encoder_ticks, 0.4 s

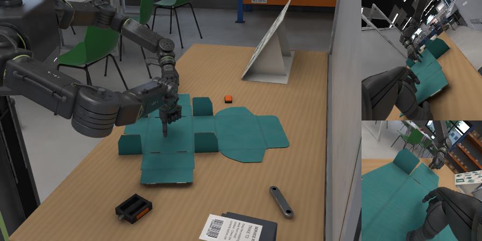R joints 71 31 -94 96 85 -43 -22, 469 3 25, 0 0 -100, 14 99 0, 48, tips 13 -2 103, 13 81 104, 5 37 63, -8 34 56, -18 33 50. L joints 60 67 -87 84 147 -54 -101, 462 272 20, 5 -34 -94, -13 93 -34, 28, tips 13 -12 91, 13 -67 91, 5 -37 63, -8 -34 56, -18 -33 50. Torso joints 682. Base. Camera 541 -1119 664, -2 88 -48, 100 0 -4
2859,2406,976,3145,3019,1559,1802,48,13,-2,103,13,81,104,5,37,63,-8,34,56,-18,33,50,2727,2809,1053,3007,3718,1433,904,28,13,-12,91,13,-67,91,5,-37,63,-8,-34,56,-18,-33,50,682,0,0,2048

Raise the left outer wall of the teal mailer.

2832,2396,971,3113,3007,1582,1784,48,13,-2,103,13,81,104,5,37,63,-8,33,55,-18,33,50,2704,2787,1056,2982,3722,1440,883,28,13,-12,90,13,-67,91,5,-37,62,-9,-34,56,-17,-33,50,682,0,0,2048
